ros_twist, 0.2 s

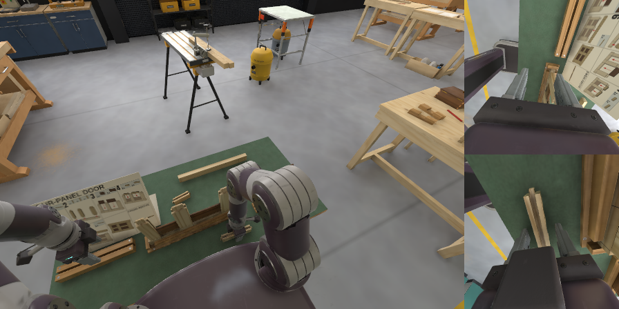R 279 -172 789, 0 0 -100, 100 -7 0, 54. L 329 300 1065, -1 -1 -100, 100 -1 -1, 54. Base. Camera 13 -31 1699, 60 -27 -75, -41 -91 0

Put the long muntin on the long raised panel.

right_twist: {linear: {x: 0.001, y: 0.001, z: -0.001}, angular: {x: 0.01, y: 0.02, z: 0.00}}
right_gripper: {position: 0.014}
left_twist: {linear: {x: 0.000, y: 0.000, z: 0.000}, angular: {x: 0.00, y: 0.00, z: 0.00}}
left_gripper: {position: 0.054}
cmd_vel: {linear: {x: 0.000, y: 0.000}, angular: {z: 0.00}}
